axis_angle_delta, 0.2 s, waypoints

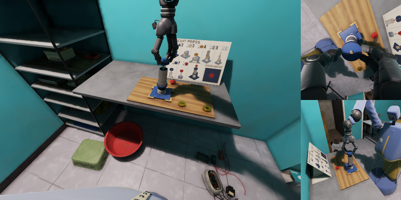R 684 171 247, -2 -1 -100, 89 -46 -1, 49, tips 0 -36 176, 15 36 178, -15 36 178. Base. Camera 133 30 471, 68 27 -68, 37 -93 0

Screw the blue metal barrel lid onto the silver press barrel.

position: 0.0 0.0 -2.2; rotation: 0.77 -0.64 0.03 0.2; gripper: 3.3; thumb: 0.0 2.3 -0.7; index: 0.0 -2.0 -0.5; middle: 0.0 -1.9 -0.5
base: 0.0 0.0 0.0
